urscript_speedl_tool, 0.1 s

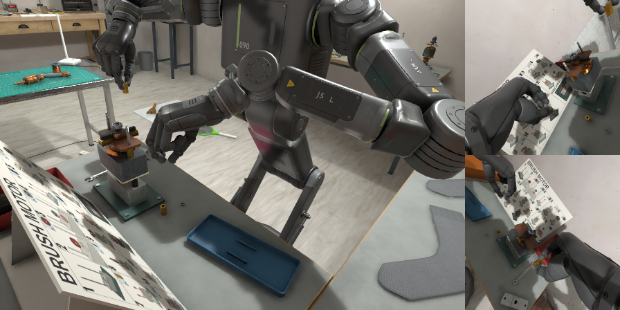R -253 225 681, 0 100 0, -29 0 -96, 3, tips 15 33 124, 16 57 126, 7 45 65, -10 42 58, -21 41 52. L -104 285 454, -30 95 -7, 93 30 19, 4, tips 15 -37 125, 24 -57 125, 6 -56 125, -10 -40 66, -21 -39 60. Base. Camera 1303, 3 52 85, 100 -6 0

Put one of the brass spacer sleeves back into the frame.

speedl(in_tool([0.009, 0.223, 0.000, -0.01, 0.01, -0.12]), a=5) # right
rq_move(255) # right
set_thumb([0.000, 0.000, 0.000]) # right
set_index([0.000, 0.000, 0.000]) # right
set_middle([0.000, 0.000, 0.000]) # right
set_ring([0.000, 0.000, 0.000]) # right
set_little([0.000, 0.000, 0.000]) # right
speedl(in_tool([-0.006, -0.003, 0.004, 0.00, 0.00, 0.00]), a=5) # left
rq_move(244) # left
set_thumb([0.000, 0.000, 0.000]) # left
set_index([0.000, 0.000, 0.000]) # left
set_middle([0.000, 0.000, 0.000]) # left
set_ring([0.000, 0.000, 0.000]) # left
set_little([0.000, 0.000, 0.000]) # left
set_base([0.000, 0.000, 0.00])
